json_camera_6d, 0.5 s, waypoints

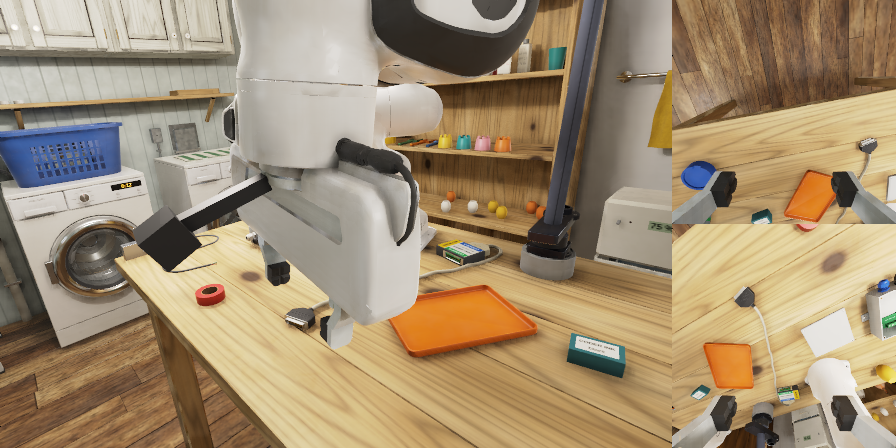R -73 -115 663, 18 90 39, -27 -34 90, 80. L -26 55 287, -5 93 35, -55 -32 77, 80. Camera 383, -7 -94 -33
{"right": {"position": [-0.073, -0.115, 0.663], "rotation": [-0.946, 0.270, -0.181, -0.269, -0.338, 0.902], "gripper": 0.080}, "left": {"position": [-0.026, 0.055, 0.287], "rotation": [-0.833, 0.155, -0.532, -0.552, -0.320, 0.770], "gripper": 0.080}}

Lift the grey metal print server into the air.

{"right": {"position": [0.019, -0.068, 0.657], "rotation": [-0.617, 0.520, -0.590, -0.765, -0.224, 0.604], "gripper": 0.080}, "left": {"position": [-0.026, 0.055, 0.287], "rotation": [-0.832, 0.156, -0.532, -0.552, -0.321, 0.770], "gripper": 0.080}}
